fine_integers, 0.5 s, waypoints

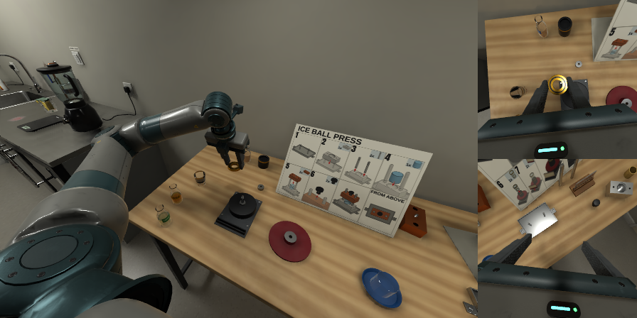R 427 -504 212, 28 -20 -94, -59 -81 0, 128. L 542 337 167, 35 6 -94, 16 -99 0, 47. Base. Head 33 38. Camera 127 47 579, 66 43 -61, 54 -84 0
42724,-50428,21165,28435,-9343,5056,12800,54228,33675,16678,-30531,-2515,-5575,4719,0,0,0,5760,6563

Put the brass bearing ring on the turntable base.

42713,-50301,21240,28425,-9341,5065,12800,54224,33789,16678,-30537,-2516,-5594,3947,-622,-5555,479,5757,6564
